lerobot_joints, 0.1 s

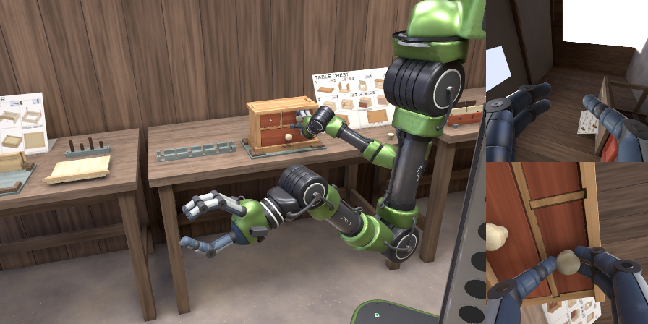R joints 2 -1 117 -32 -77 45, 587 -401 955, 65 -76 0, -7 -6 100, 21, tips 0 -20 145, 12 17 146, -12 18 147. L joints 55 0 135 1 -71 0, 390 664 1114, 56 79 26, 15 21 -97, 40, tips 0 29 145, 12 -28 147, -12 -28 147. Torso joints 540. Base. Camera 28 1109 1489, 45 -79 -41, -88 -47 -5
{"right_j1.pos": 2.4, "right_j2.pos": -1.0, "right_j3.pos": 117.4, "right_j4.pos": -32.3, "right_j5.pos": -76.8, "right_j6.pos": 45.2, "right_grip.pos": 16, "right_thumb_x.pos": 0.0, "right_thumb_y.pos": -20.0, "right_thumb_z.pos": 144.6, "right_index_x.pos": 11.5, "right_index_y.pos": 17.4, "right_index_z.pos": 146.2, "right_middle_x.pos": -11.5, "right_middle_y.pos": 18.2, "right_middle_z.pos": 146.5, "left_j1.pos": 55.4, "left_j2.pos": 0.2, "left_j3.pos": 135.5, "left_j4.pos": 0.6, "left_j5.pos": -70.8, "left_j6.pos": -0.4, "left_grip.pos": 32, "left_thumb_x.pos": 0.0, "left_thumb_y.pos": 29.0, "left_thumb_z.pos": 145.5, "left_index_x.pos": 11.5, "left_index_y.pos": -28.2, "left_index_z.pos": 147.0, "left_middle_x.pos": -11.5, "left_middle_y.pos": -28.0, "left_middle_z.pos": 146.8, "t1.pos": 540.2, "forward.pos": 0.0, "left.pos": 0.0, "turn_left.pos": 0.0}

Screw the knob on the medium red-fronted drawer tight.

{"right_j1.pos": 7.4, "right_j2.pos": -6.1, "right_j3.pos": 119.7, "right_j4.pos": -13.8, "right_j5.pos": -53.8, "right_j6.pos": 63.5, "right_grip.pos": 5, "right_thumb_x.pos": 0.0, "right_thumb_y.pos": -10.8, "right_thumb_z.pos": 141.6, "right_index_x.pos": 11.5, "right_index_y.pos": 10.2, "right_index_z.pos": 143.9, "right_middle_x.pos": -11.5, "right_middle_y.pos": 9.0, "right_middle_z.pos": 143.6, "left_j1.pos": 55.3, "left_j2.pos": 0.2, "left_j3.pos": 135.4, "left_j4.pos": 0.5, "left_j5.pos": -70.9, "left_j6.pos": -0.3, "left_grip.pos": 32, "left_thumb_x.pos": 0.0, "left_thumb_y.pos": 29.0, "left_thumb_z.pos": 145.4, "left_index_x.pos": 11.5, "left_index_y.pos": -28.3, "left_index_z.pos": 146.9, "left_middle_x.pos": -11.5, "left_middle_y.pos": -28.1, "left_middle_z.pos": 146.7, "t1.pos": 540.1, "forward.pos": -0.1, "left.pos": 0.1, "turn_left.pos": 0.0}
